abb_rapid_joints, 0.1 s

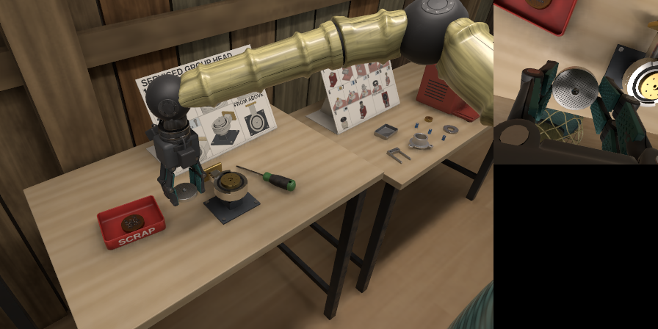R joints 107 1 72 83 -71 -75 60, 714 249 151, 1 0 -100, 29 -96 0, 56. Torso joints 655. Camera 78 317 704, 74 -26 -62, -34 -94 -2
MoveAbsJ [107.0,1.2,71.8,83.3,-70.8,-74.9,59.9], vmax, fine, tool0;
g_MoveTo 55.8;
Set_torso [654.7];

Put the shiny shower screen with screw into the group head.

MoveAbsJ [107.0,6.2,70.6,84.7,-71.2,-75.1,56.1], vmax, fine, tool0;
g_MoveTo 52.9;
